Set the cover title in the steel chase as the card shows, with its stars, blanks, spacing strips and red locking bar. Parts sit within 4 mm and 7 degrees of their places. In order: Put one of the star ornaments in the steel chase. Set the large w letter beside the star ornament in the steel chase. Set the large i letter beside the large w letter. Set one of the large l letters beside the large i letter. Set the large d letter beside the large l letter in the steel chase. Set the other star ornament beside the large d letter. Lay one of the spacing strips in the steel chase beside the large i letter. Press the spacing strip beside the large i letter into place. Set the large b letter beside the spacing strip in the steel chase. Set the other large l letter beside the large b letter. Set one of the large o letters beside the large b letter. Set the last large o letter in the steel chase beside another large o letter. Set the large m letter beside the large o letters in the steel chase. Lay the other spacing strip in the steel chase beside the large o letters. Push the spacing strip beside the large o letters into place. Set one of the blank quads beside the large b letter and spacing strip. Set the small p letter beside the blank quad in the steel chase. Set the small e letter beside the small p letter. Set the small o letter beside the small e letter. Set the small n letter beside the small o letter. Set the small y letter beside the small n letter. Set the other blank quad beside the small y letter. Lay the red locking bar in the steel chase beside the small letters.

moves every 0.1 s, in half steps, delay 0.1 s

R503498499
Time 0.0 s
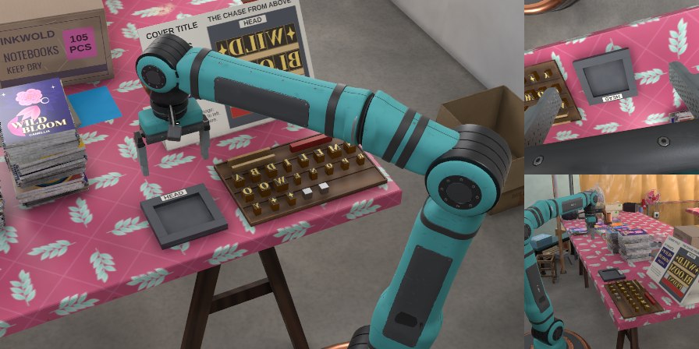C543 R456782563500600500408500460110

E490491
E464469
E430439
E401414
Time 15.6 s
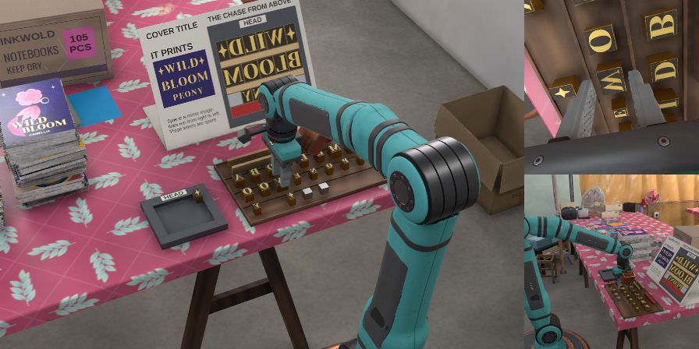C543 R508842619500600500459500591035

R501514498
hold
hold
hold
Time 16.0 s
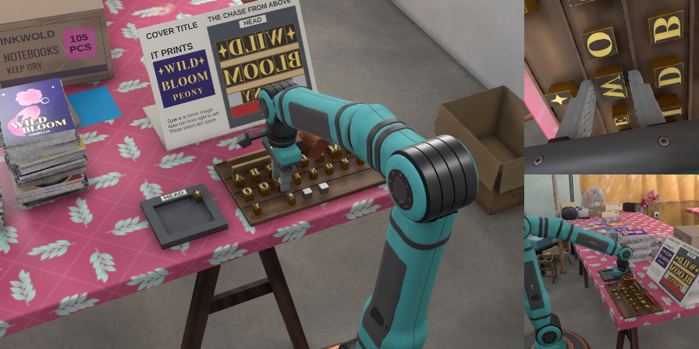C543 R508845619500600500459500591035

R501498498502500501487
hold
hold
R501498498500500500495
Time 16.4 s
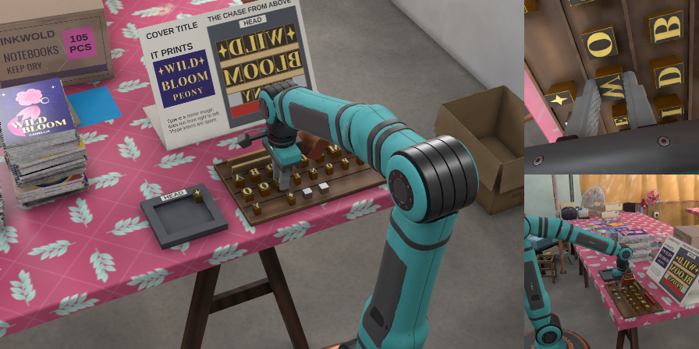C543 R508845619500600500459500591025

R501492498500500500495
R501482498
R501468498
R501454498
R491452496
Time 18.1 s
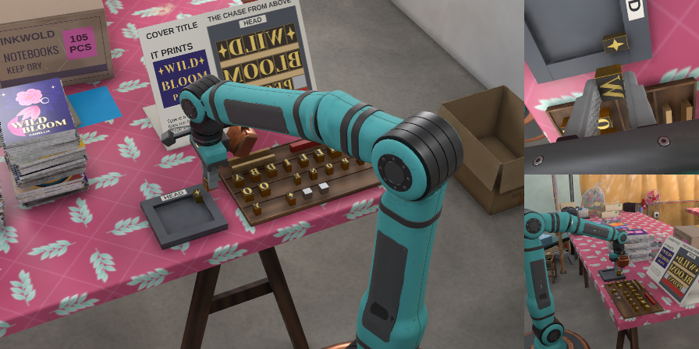C543 R466836609501600501459500591025

R453508488
R475504493
R488502497
hold
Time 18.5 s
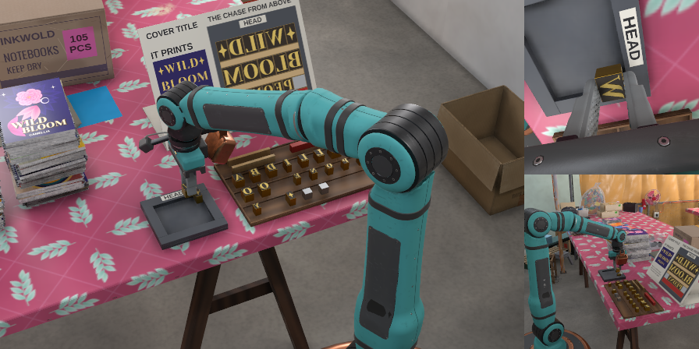C543 R456838606500600501459500591025

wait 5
R502496501
hold
hold
R503510499
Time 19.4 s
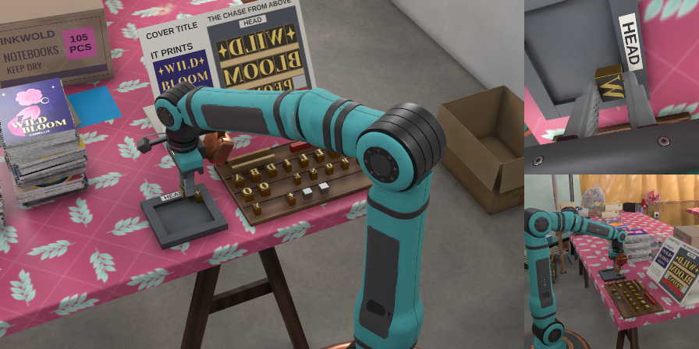C543 R455838606500600500459500591025

R504522500
R504534500
R504536500
R504528500
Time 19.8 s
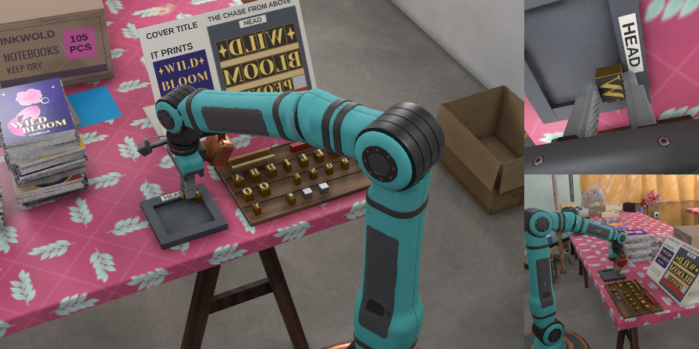C543 R455841606500600500459500591025

R505518502
R505508502
R504504502500500500510
R504500502500500500504
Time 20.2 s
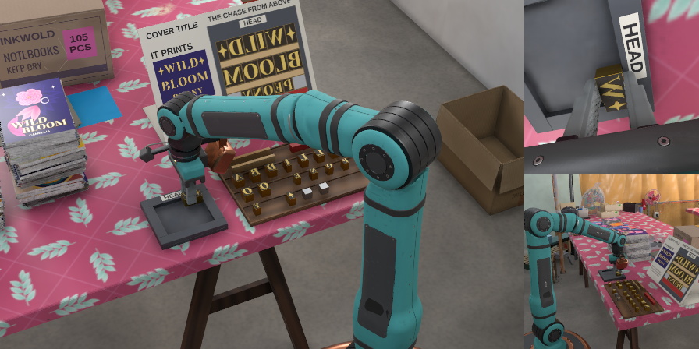C543 R456845606500600500459500591025

hold
hold
R501498498
hold
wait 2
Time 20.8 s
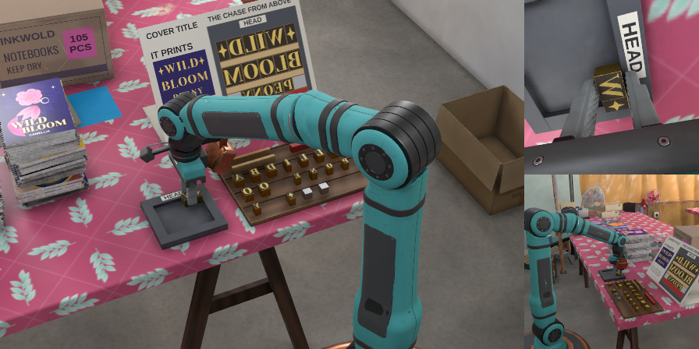C543 R456845607500600500459500591029

R503482499
R504466500
R516462507
R535466516
R561476530
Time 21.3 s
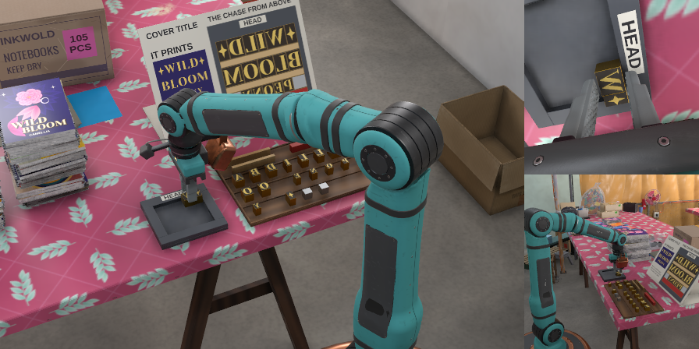C543 R456842607500600500459500591029

R585478540500500500506
R607480550
R619482558
R626486561
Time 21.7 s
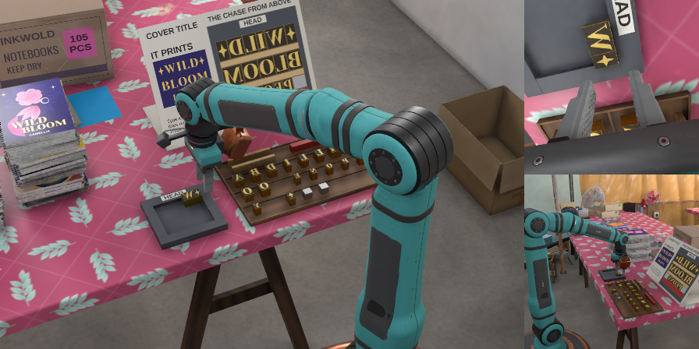C543 R467839612500600500459500591035

R628490562
R628496562
R628500562
R624502560
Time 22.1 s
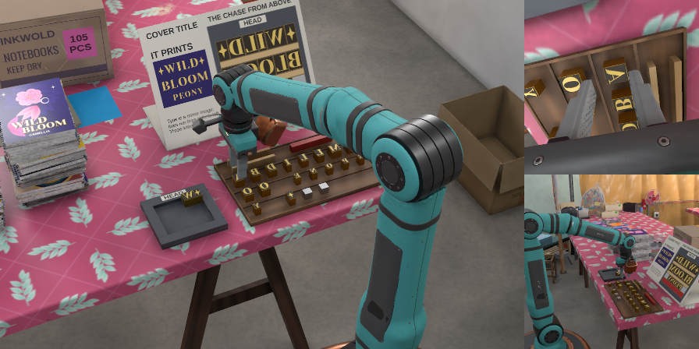C543 R486837622499600500459500591035

R615506556
R599506549
R579508540
R554506526
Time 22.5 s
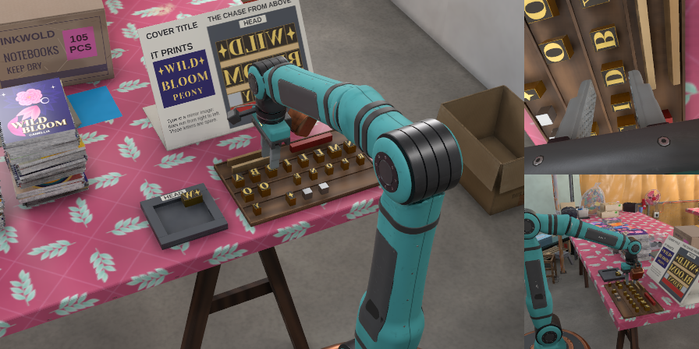C543 R504838631499600500459500591035

R535506516
hold
hold
hold
